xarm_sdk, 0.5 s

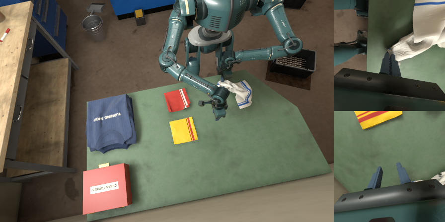R 572 -145 938, 9 5 -99, -100 2 -9, 38. L 295 1 830, 7 0 -100, 100 0 7, 3. Base. Camera 875 -401 1843, -39 -1 -92, 17 98 -8
right.set_servo_cartesian([571.8, -145.0, 938.3, -174.7, 2.9, -90.7])
right.set_gripper_position(297)
left.set_servo_cartesian([295.2, 0.9, 830.2, 175.8, -0.3, 89.8])
left.set_gripper_position(22)
base.move(0.0, 0.0, 0.0)

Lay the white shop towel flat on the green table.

right.set_servo_cartesian([571.6, -145.0, 938.6, -174.7, 2.9, -90.7])
left.set_servo_cartesian([288.6, 0.7, 830.1, 176.3, 0.1, 89.8])
left.set_gripper_position(207)
base.move(0.0, -0.1, 0.0)
